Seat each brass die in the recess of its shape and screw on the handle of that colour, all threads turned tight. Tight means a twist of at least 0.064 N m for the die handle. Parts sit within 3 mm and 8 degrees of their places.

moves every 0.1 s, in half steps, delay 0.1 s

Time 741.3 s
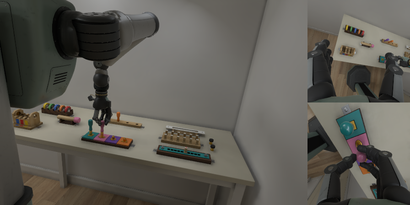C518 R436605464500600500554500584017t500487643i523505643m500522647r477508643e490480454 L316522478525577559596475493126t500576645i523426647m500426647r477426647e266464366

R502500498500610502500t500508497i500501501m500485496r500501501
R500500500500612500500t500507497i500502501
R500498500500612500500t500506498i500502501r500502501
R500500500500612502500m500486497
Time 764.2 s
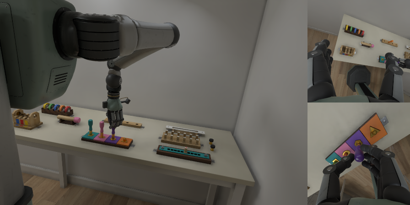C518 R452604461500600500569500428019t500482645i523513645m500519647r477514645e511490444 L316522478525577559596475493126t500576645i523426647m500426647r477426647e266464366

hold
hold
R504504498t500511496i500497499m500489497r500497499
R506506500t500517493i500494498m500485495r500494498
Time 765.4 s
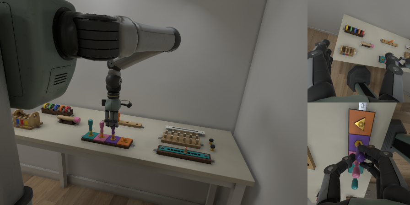C518 R452604461500600500489500401018t500485644i523508644m500521647r477508644e513494443 L316522478525577559596475493126t500576645i523426647m500426647r477426647e266464366

R504502498500614500500t500508497i500501500
R506504498500612500500t500508497m500485495r500501500e504518496
R506502498500614500500t500507497i500501500m500487496
R506502498500616502500m500486496r500501500
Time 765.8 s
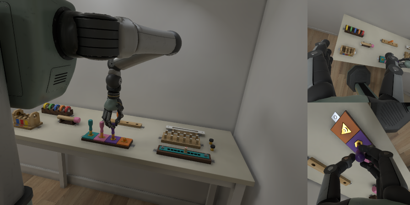C518 R452604462500600500419500442018t500484645i523509644m500520647r477509645e514497442 L316522478525577559596475493126t500576645i523426647m500426647r477426647e266464366

R504502498502614502500e504514496
R504502496500614500500t500509497m500485495
R502502496500612500500
R502502496500612500500t500510496r500499500
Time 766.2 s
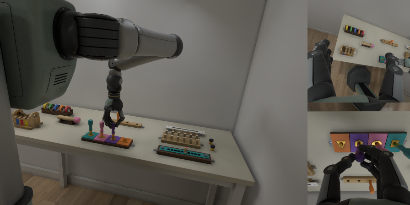C518 R453604462500600500402500522018t500484645i523509644m500519647r477510645e515500441 L316522478525577559596475493126t500576645i523426647m500426647r477426647e266464366

R502502496500614502500e506514494
R502502496500614502500
R502502496500614500500i500499500
R502502494500606500500e500516498
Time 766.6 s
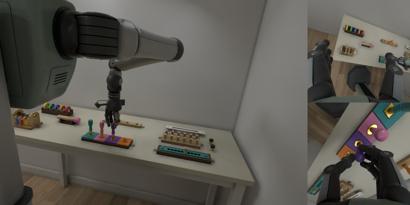C518 R453604462500600500451500587018t500484645i523509644m500519647r477509645e517504440 L316522478525577559596475493126t500576645i523426647m500426647r477426647e266464366

R502502496500566500500
R502502496500526500500
hold
hold
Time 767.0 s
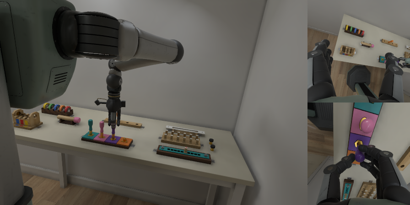C518 R453605461500600500489500599018t500484645i523508644m500519647r477509644e517506440 L316522478525577559596475493126t500576645i523426647m500426647r477426647e266464366

Rt500507498m500489497
R500502496500502500500t500502499m500496499
Rt500499500m500501500
R502502498500490500500i500501500r500501500
R502500500500452500500t500499500i500502500m500501500r500502500
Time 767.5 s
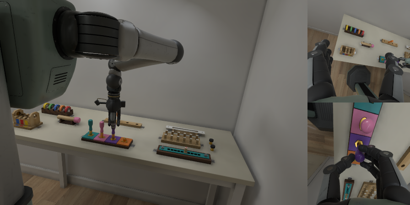C518 R453605461500600500489500599020t500483645i523508644m500521647r477509644e517506440 L316522478525577559596475493126t500576645i523426647m500426647r477426647e266464366

R502496500500412500500e494484506
R500496500500392500500t500497500i500504500m500503500r500504500
R500496498500386498500t500493500i500510501m500506500r500510501
R500498498500388498500t500493500i500511502r500510502
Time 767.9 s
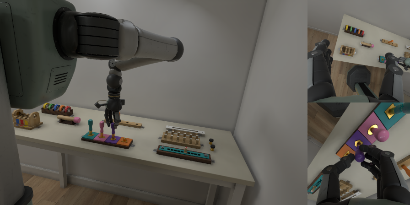C518 R453604462500600500431500573024t500481645i523511644m500523647r477512645e517503440 L316522478525577559596475493126t500576645i523426647m500426647r477426647e266464366

R500498498500388500500t500495500i500509502m500502500r500509502e494480506
R502498498498388500500t500498500i500506501m500499499
R502498498500388498500m500497500
R500500498500388498500m500497500
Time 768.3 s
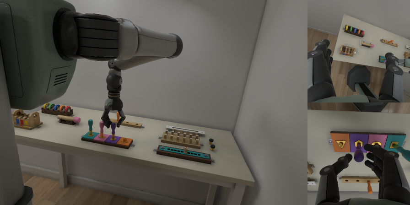C518 R453604462500600500400500498033t500475645i523522646m500526647r477522647e515500441 L316522478525577559596475493126t500576645i523426647m500426647r477426647e266464366

R500500498500388500500r500501500e494482506
R500498498500388500500
R500498498500388498500
R500500498500388498500
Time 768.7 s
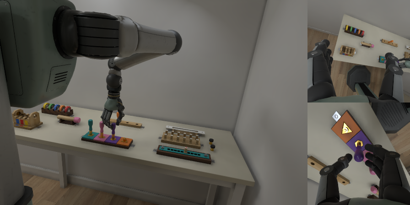C518 R452604462500600500435500424031t500475645i523523646m500524647r477523647e514497442 L316522478525577559596475493126t500576645i523426647m500426647r477426647e266463366

R502498498500390500500e494480504
R502498498500390500500
R500498498500390500500
R500500496500388500500
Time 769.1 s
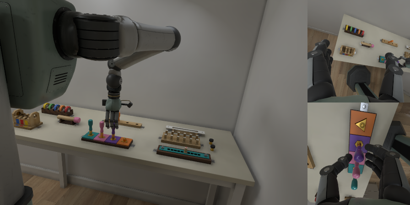C518 R452604462500600500512500401031t500475645i523523646m500524647r477523647e513493443 L316522478525577559596475493126t500576645i523426647m500426647r477426647e266464366

R502500496500388498500e492482505
R502500498502388498500e494492504
R500502498500388500500e500506500
R502502496500386500500
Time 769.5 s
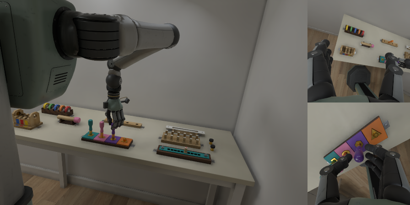C518 R452604461500600500582500442031t500475645i523523646m500524647r477523647e511490444 L316522478525577559596475493126t500576645i523426647m500426647r477426647e266464366

R502500496500388500500
R502498498500388498500e502504500
R502498498500386498500
R502500498500386500500
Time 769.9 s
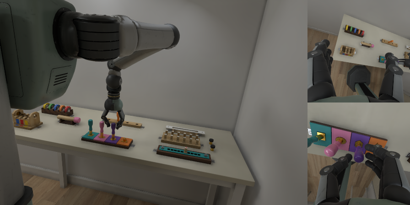C518 R452605461500600500598500522031t500475645i523523646m500524647r477523647e511491444 L316522478525577559596475493126t500576645i523426647m500426647r477426647e266464366

R502500498500394500500t500502500i500499501m500497500r500498500
R502498498500432500500t500505500i500496501m500494500r500495500
R500498498500470500500t500505500
Rt500505500i500494500m500494500r500495500
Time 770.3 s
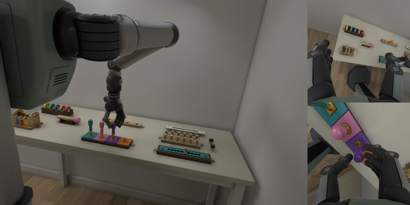C518 R453605461500600499566500575025t500478645i523521647m500520647r477520647e511489444 L316522478525577559596475493126t500576645i523426647m500426647r477426647e266464366

R502500498502498500500t500505500i500494500m500494500r500495500
Rt500503500i500498500m500499500r500498500
R502498496500500500500t500510496i500495498m500494497r500496498
Rt500519491i500491496m500489495r500492496
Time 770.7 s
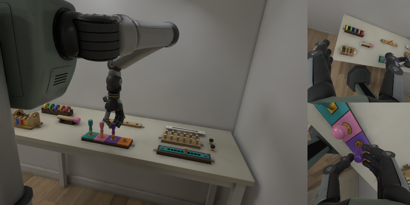C518 R453605461500600500564500576020t500481645i523516647m500518648r477516647e511489444 L316522478525577559596475493126t500576645i523426647m500426647r477426647e266464366

Rt500520491i500491496m500487495r500491497
Rt500517493i500493497m500484495
R500500498500502500500t500513495i500497499m500481494
R500500498500534500500t500511496m500481494e500498502
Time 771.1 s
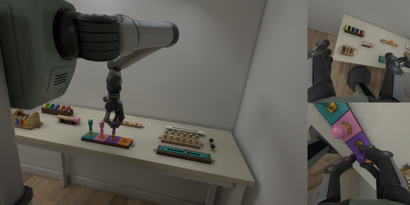C518 R453605461500600500565500576017t500487643i523507643m500522648r477507643e511489444 L316522478525577559596475493126t500576645i523426647m500426647r477426647e266464366

R498498496500578502500t500509497i500500501m500484496r500500501
R498500496500604502500t500508497i500501501r500502501
R500500498500610502500t500507497i500502501m500486496
R500500500500612502500t500505498i500503501m500487496r500503501
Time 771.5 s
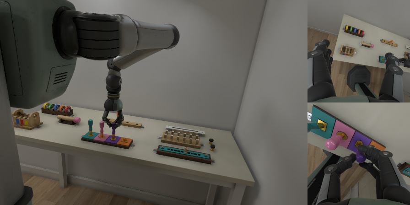C518 R452605461500600500596500528017t500486644i523507644m500521648r477507644e511491444 L316522478525577559596475493126t500576645i523426647m500426647r477426647e266464366

R500500500500612502500t500503499i500503501m500488497r500503501e502518498
R502500500500614502500i500503501r500503501
R502500500500614502500m500487496
R502500500500612500500e506516496
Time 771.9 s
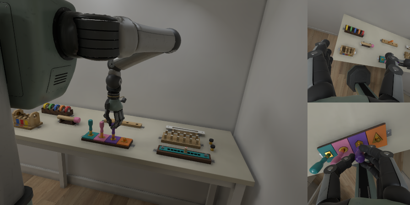C518 R452605462500600500585500447018t500484645i523510645m500519648r477510645e513495443 L316522478525577559596475493126t500576645i523426647m500426647r477426647e266464366

R502500500500612500500
R502500500500612500500
R504500498502612502500t500506497e506516494
R504500498502612502500
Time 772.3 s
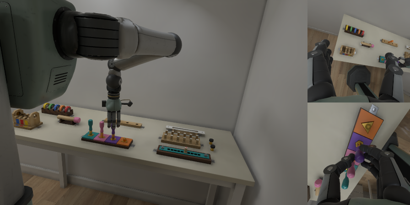C518 R452605462500600500518500402018t500483645i523510645m500519647r477511645e514499442 L316522478525577559596475493126t500576645i523426647m500426647r477426647e266464366

R502500498500612502500t500507497
R504500498500612500500t500509497i500499500m500488496r500499500e502514498
R504500498500612500500t500510496i500498499m500487496r500498499
R502500496500610502500
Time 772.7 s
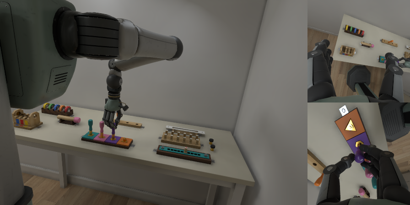C518 R453605462500600500439500421018t500483645i523510645m500519647r477511645e516502441 L316522478525577559596475493126t500576645i523426647m500426647r477426647e266464366

R504500496500612502500e502510496
R502500496500612500500i500499500e500494502
R502500496500612500500e498488504
R502500496500614500500
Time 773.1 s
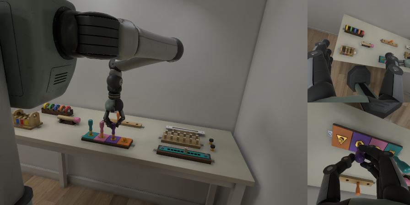C518 R453605462500600500400500491017t500484644i523509644m500519647r477509644e516504440 L316522478525577559596475493126t500576645i523426647m500426647r477426647e266464366

R502500496500614500500
R502500496502610500500e498500502
R500500496502614502500e496488504
R500500496500614502500
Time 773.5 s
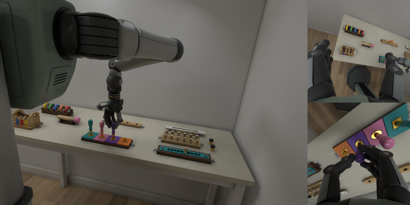C518 R453605461500600500427500568017t500484644i523508644m500519647r477509644e517504440 L316522478525577559596475493126t500576645i523426647m500426647r477426647e266464366

R500500496500612502500t500508497m500488496
R502500496500580500500t500503499m500494498
R502500498500536500500t500499500m500500501e498500502
Ri500501500m500501500r500501500
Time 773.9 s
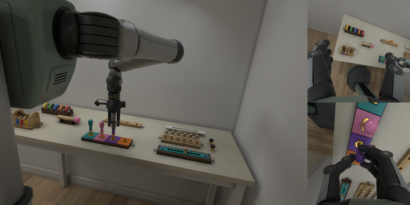C518 R453605461500600500485500599018t500483644i523508644m500519647r477509644e517505440 L316522478525577559596475493126t500576645i523426647m500426647r477426647e266464366

R500500500500498500500t500499500
R500498500500464500500t500499500i500502500m500501499r500502500
R500496500500420500500t500498500i500503500m500501499r500503500
R500494500500396500500t500494500i500508501m500505500r500508501e494486506
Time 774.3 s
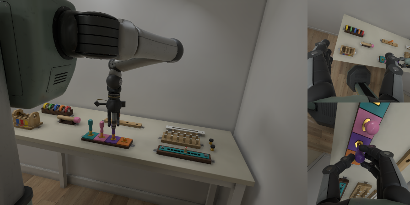C518 R453605461500600500468500595022t500482645i523510644m500521647r477511644e517504440 L316522478525577559596475493126t500576645i523426647m500426647r477426647e266464366

R500496500500390500500t500492500i500511502m500504500r500510502
R502498498500386498500t500494500i500510502m500502500r500509502e491482507
R502498498500386498500t500497500i500507501m500499499r500506501
R500498498500390500500
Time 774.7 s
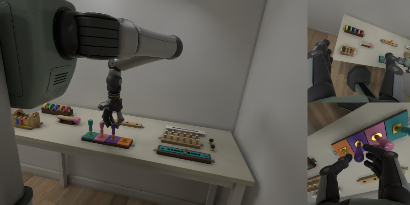C518 R453605461501600500409501541032t500475645i523520646m500525647r477520646e516501441 L316522478525577559596475493126t500576645i523426647m500426647r477426647e266464366

R500498500500388500500r500502500e494482506
R502500498500386500500i500501500
R500500498500388500500
R500500498500388498500e494486506
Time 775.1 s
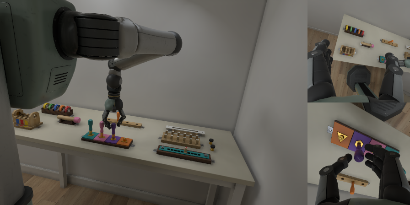C518 R453605462500600500409500459031t500475645i523522646m500523646r477523646e514498442 L316522478525577559596475493126t500576645i523426647m500426647r477426647e266464366

R500498498500390498500
R500498498500388500500e492478505
R500498498500388500500
R502498498502386500500
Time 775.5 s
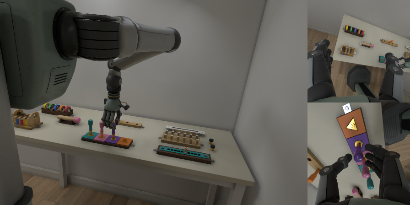C518 R452605462500600500468500405031t500475645i523523646m500523646r477523646e513494443 L316522478525577559596475493126t500576645i523426647m500426647r477426647e266464366

R500500496500386498500
R502498496500390498500e487478507
R500498498500388500500e496498502
R502500498500388500500
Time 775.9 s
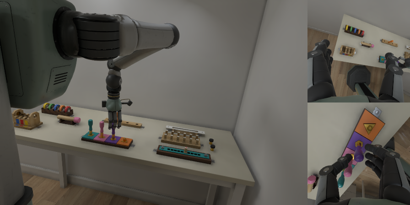C518 R452604461500600500549500413031t500475645i523523646m500523646r477523646e511490444 L316522478525577559596475493126t500576645i523426647m500426647r477426647e266464366

R502502496500386500500
R502502496500386498500e498504502
R502500498500388498500
R502500498500388500500
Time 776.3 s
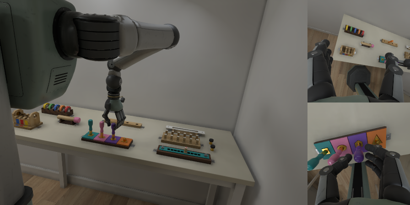C518 R452605461500600500598500479031t500475645i523523646m500523646r477523646e511491444 L316522478525577559596475493126t500576645i523426647m500426647r477426647e266464366

R502498498500388500500e504500498
R502498498500388500500e504508498
R502500498500390500500
R502500498500420500500t500504500i500497500m500496500r500497500
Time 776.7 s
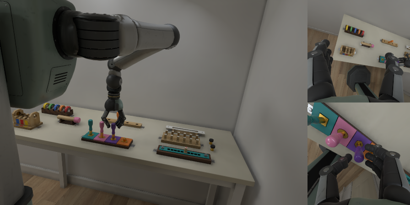C518 R452605461500600499582500558031t500475645i523523646m500523646r477523646e511491444 L316522478525577559596475493126t500576645i523426647m500426647r477426647e266464366

R500498498502460500500t500507500i500496500m500493500r500496500
R500498498502486500500t500509500m500496500r500496500
Rt500504500i500496500m500495500r500496500
Rt500499500i500496500m500500501r500496500
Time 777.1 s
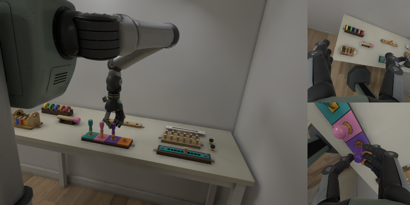C518 R452605461500600500562500578021t500481645i523519646m500519647r477519646e511490444 L316522478525577559596475493126t500576645i523426647m500426647r477426647e266464366

R502500498500500500500i500496500m500499500r500496500
Rt500502499i500501500m500498499r500501500
Rt500513495i500496498m500492497r500496498
R500498498500502500500t500523490i500491496m500487495r500491496
R500498498500534500500t500523489i500490496m500486495r500489496
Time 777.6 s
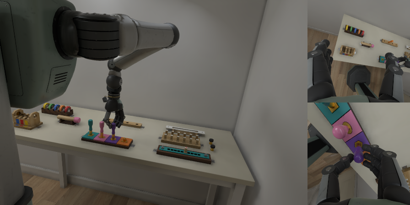C518 R453605461500600500562500578019t500481644i523516646m500518647r477516646e511490444 L316522478525577559596475493126t500576645i523426647m500426647r477426647e266464366

R498498496500578502500t500517493i500494498r500494498
R498500496500604502500t500512495i500498500m500481494r500498500
R500500496500610502500t500510496m500479494
R500498500500612502500e502514498
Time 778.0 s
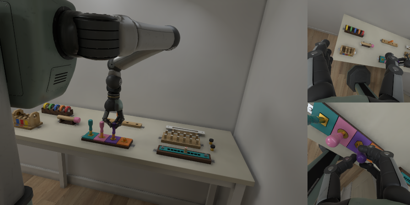C518 R452605461500600500591500541017t500488643i523507643m500523647r477507643e512493444 L316522478525577559596475493126t500576645i523426647m500426647r477426647e266464366

R500498500500610502500t500510496m500480494
R500500500500612502500t500510496i500500501m500482495
R500500500500612502500t500509496i500501501m500484495r500501501
R502500500500612500500t500509497m500486496r500502501
